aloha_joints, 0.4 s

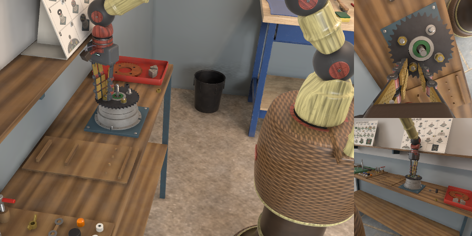R joints 2 35 23 65 2 56 110, 725 17 123, 0 0 -100, -92 38 0, 24. Torso joints 246. Base. Camera 373 1166 800, 7 -84 -54, -99 -12 6
[0.028, 0.620, 0.410, 1.140, 0.038, 0.982, 1.912, 0.18, 0.246, 0.000, 0.000, 0.000]

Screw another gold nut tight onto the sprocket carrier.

[0.027, 0.620, 0.411, 1.140, 0.039, 0.985, 1.174, 0.18, 0.246, 0.000, 0.000, 0.000]
